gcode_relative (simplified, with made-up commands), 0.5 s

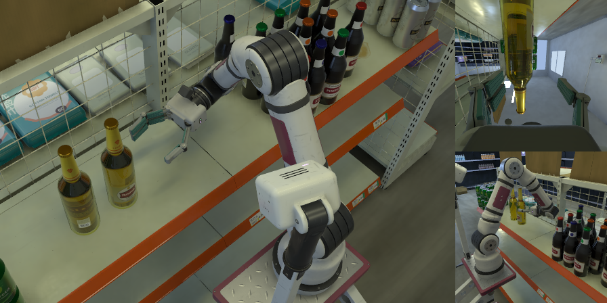R 683 167 161, -14 98 -13, -99 -14 0, 96. Camera 29 611 1189, 41 -44 -80, -67 -74 6

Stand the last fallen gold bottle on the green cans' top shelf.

M2
